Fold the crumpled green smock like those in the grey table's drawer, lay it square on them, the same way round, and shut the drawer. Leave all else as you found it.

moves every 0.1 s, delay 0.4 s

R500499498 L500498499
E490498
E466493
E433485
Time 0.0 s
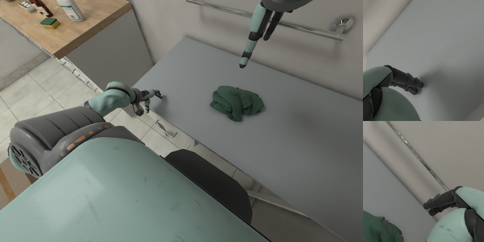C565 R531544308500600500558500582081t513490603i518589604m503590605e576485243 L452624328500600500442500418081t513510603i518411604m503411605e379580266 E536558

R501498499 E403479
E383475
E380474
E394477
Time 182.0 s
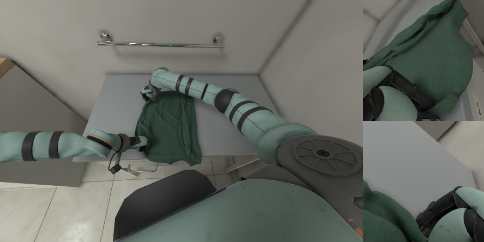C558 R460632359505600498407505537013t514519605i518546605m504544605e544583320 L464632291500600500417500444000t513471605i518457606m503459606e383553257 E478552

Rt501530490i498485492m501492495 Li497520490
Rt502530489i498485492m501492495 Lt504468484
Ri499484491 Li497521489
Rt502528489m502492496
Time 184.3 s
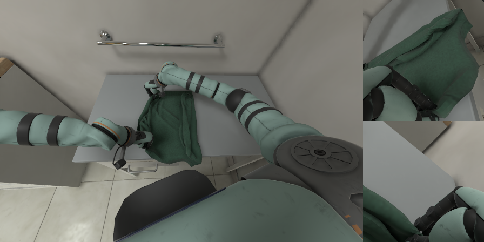C558 R465623360493600503408492537000t514526605i518540605m503538605e555582319 L469622290490599493418488444000t512469605i518459605m502459605e390541264 E478552

R513498500502501506500 L514498500497500505500
R513498500503500506500 L514498500497500505500
R513497500503500505500 L514497499497500505500
R512497499502500505500 L512497499497500504500
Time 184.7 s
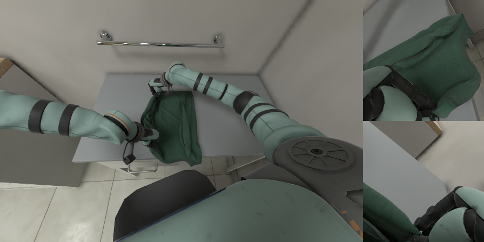C558 R470620361484599506408483536000t514526605i518540605m503538605e562584318 L474619290483598489419480445000t512468605i518459605m502459605e398535270 E478552

R507498499 L507498500498500503500
L502499499
hold
R499499498
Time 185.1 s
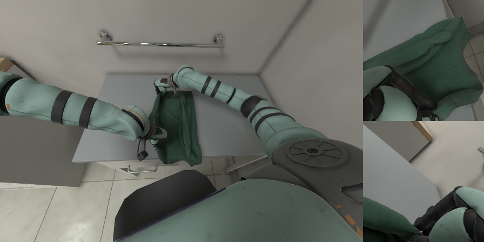C558 R475620361476597510410474536000t514527605i518540605m503538605e570586315 L480618290475596484421471446000t512468605i518459605m502459605e408532276 E478552

hold
hold
hold
hold
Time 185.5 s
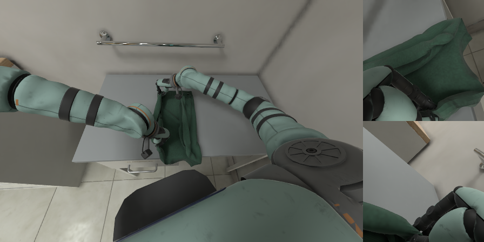C558 R476620361474596510411472536000t514527605i518540605m503538605e572586314 L481618290474595482421468447000t512468605i518459605m502459605e412530277 E478552

hold
R504500499501500502500 L504501499499499501500
R509501499502500504500 L509503499498499503500
R511502499503500505500 L510503499498500504500
R511502499502500505500 L510503499498500503500
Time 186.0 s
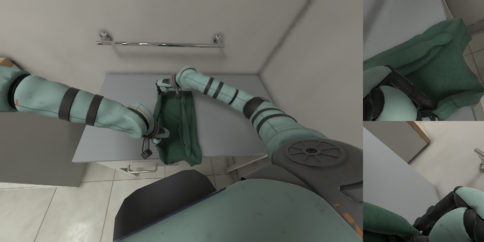C558 R476620361474596510411472536000t514527605i518540605m503538605e572586314 L481618290474595482421468447000t512468605i518459605m502459605e411531277 E478552

R510502500502500505500 L510503499498500503500
R509503499502500505500 L509503499498500503500
R508504499502500505500 L508505499498500503500
R507505500502500504500 L507507499499500502500
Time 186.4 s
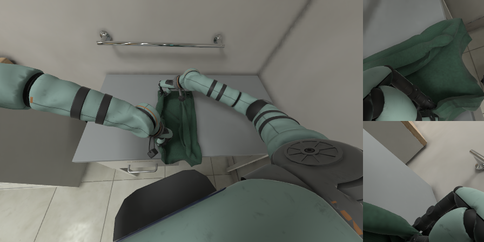C558 R479621361470594513412467535000t514527605i518540605m503538605e576588311 L484619290470593480423464447000t512468605i518459605m502460605e417531280 E478552

R506505499501500503500 L506507499499500502500
R506506499501500503500 L506507500499500502500
R506506499502500503500 L506507500499500502500
R506505499502500503500 L505507499499500502500
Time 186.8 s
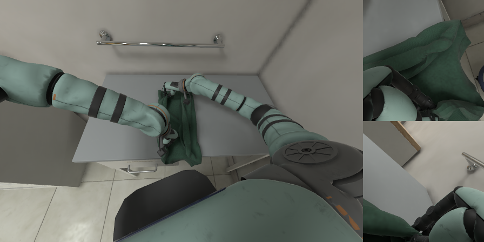C558 R483623362462591515415459534000t514527605i518540605m503538605e580590308 L488621291466591477425459449000t512468605i518459605m502460605e424532282 E478552

R504502499501500502500 L503504499499500502500
hold
R499498499
hold
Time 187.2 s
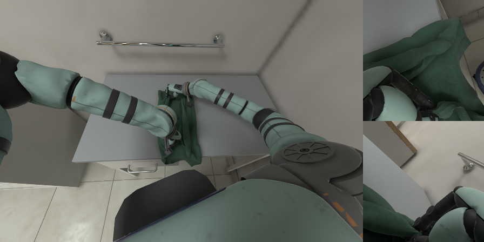C558 R486626362458589517417455533000t514527605i518540605m503538605e583592305 L491625291463589475426455449000t512468605i518459605m502460605e429534284 E478552

hold
hold
hold
L499498499
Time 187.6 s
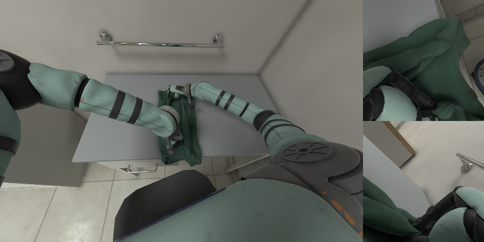C558 R487627362456588518418453532000t514527605i518540605m503538605e583593304 L492627291461588474427453450000t512468605i518459605m502460605e430535284 E478552

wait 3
R501500499 L498502499
R503503500 L497504499
R504504500 L497505498
R503503500499500501500 L497504498
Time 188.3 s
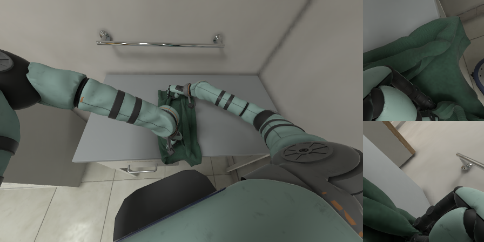C558 R487627362457588518418453532000t514527605i518540605m503538605e583593304 L492626291461588474427453450000t512468605i518459605m502460605e430535284 E478552

L498502499
R500499499
hold
hold
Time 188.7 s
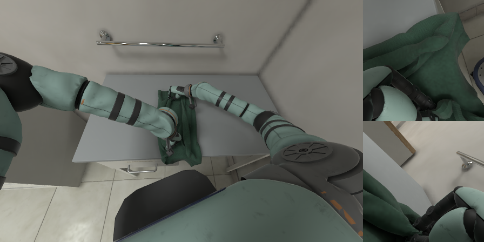C558 R489629363456588517418453533000t514527605i518540605m503538605e583593304 L491629291461588474427453450000t512468605i518459605m502460605e430537284 E478552

R499498499501500499500t502528488i496481490 L499498498499500500500t504469485
Rt501519493i498491495m501499498 Lt503479491i498511495m502503497
Rt499501499i500510501m500511500 Lt501499498i500492501m501489500
Rt499487500i499524501m500522500 Lt501514500i500482501m500481501
Rt499484500i499524500m501524500 Lt501518500i500480500m501480501
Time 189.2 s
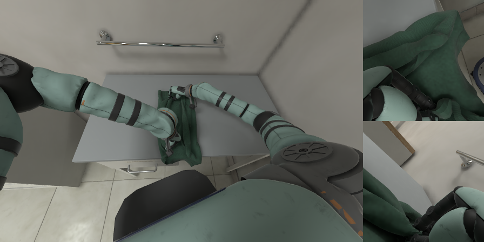C558 R489629363456588517418453533000t514527605i518540605m503538605e583594303 L490629291461588474427453450000t512468605i518459605m502460605e430537284 E478552

Rt499485500i498519499m501517500 Lt500518500i500483499m501486500
Rt499493500m501509500 Lt500508500i500492499
R500498498t500496500i499504500 L500498498i500498499
R502497498 L502496499t500499500
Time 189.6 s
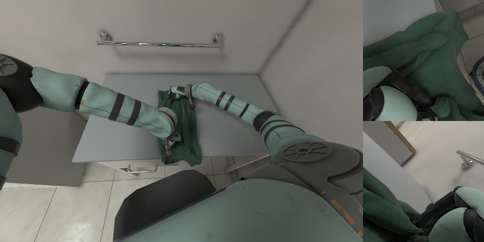C558 R489629363456588517418453533008t513526604i520547606m503548605e583594303 L490629291461588473427453450005t513469604i518452606m502451605e429537284 E478552

R504494498t500497500 L503494500
R504493498 L503493500
R504493498t500499500 L503492500m500501500
R504493497t500501500 L503492500
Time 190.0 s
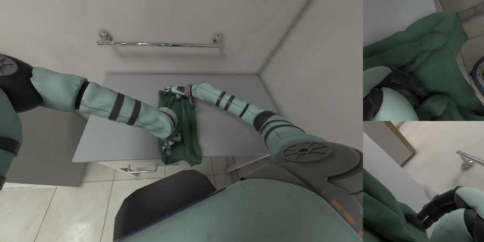C558 R489629363456588518418453533039t513514604i518565605m504565605e584594304 L490629291461588473427453450036t513485605i518437605m503437605e430537284 E478552

R504492497 L503493500
R504492498 L504493500
R504492498500501499500 L503491500501500499500
R507486496499503497500 L498486501503499496500
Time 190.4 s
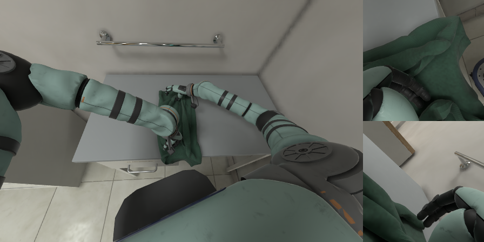C558 R491627363456588518418453532042t513512604i518566605m504565605e586592303 L492626291461588473427453450034t513484604i518437605m503437605e430536284 E478552

R511479494498505496500 L493481501506497492500
R512477492498506495500 L492478501507496490500
R511477492497507495500 L492478501507496490500
R512477493497507495500 L492478501507496490500
